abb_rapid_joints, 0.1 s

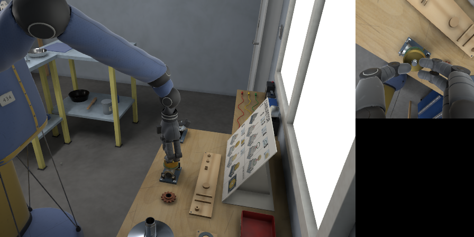R joints 126 11 -139 99 -45 29 -123, 797 -38 101, 0 0 -100, 46 -89 0, 15, tips 0 -19 159, 15 18 160, -15 18 160. Torso joints 603. Base. Camera 943 -959 810, -11 86 -50, 99 14 2
MoveAbsJ [126.1,10.8,-138.5,98.8,-44.9,29.0,-122.9], vmax, fine, tool0;
g_MoveTo 15.2;
Set_thumb [0.0,-19.4,158.8];
Set_index [15.2,18.5,160.5];
Set_middle [-15.2,18.0,159.9];
Set_torso [602.5];
Set_base [0.0,0.0,0.0];

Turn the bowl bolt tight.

MoveAbsJ [126.1,10.9,-138.6,98.7,-44.9,29.0,-123.0], vmax, fine, tool0;
g_MoveTo 13.6;
Set_thumb [0.0,-16.9,158.8];
Set_index [15.2,15.4,160.4];
Set_middle [-15.2,15.5,159.9];
